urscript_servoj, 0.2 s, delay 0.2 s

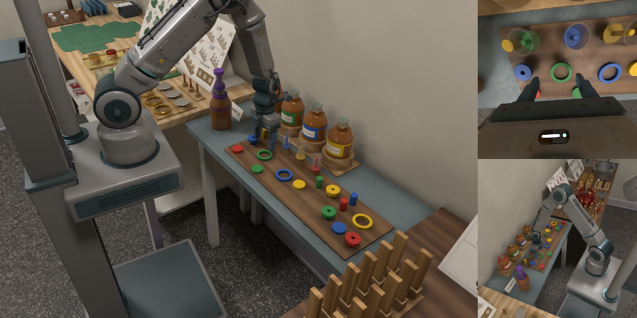R joints 12 44 18 117 -31 23 22, 506 18 72, 1 0 -100, 14 -99 0, 74. Torso joints 553. Base. Camera -25 -903 816, 34 72 -61, 90 -44 -2
servoj([0.2154, 0.7665, 0.3096, 2.0364, -0.5471, 0.4086, 0.3801])
rq_move(84)
set_torso([0.553])
set_base([0.000, 0.000, 0.0000])

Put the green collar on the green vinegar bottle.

servoj([0.1928, 0.8160, 0.2620, 2.0418, -0.5829, 0.3438, 0.4031])
set_base([0.000, 0.000, 0.0001])
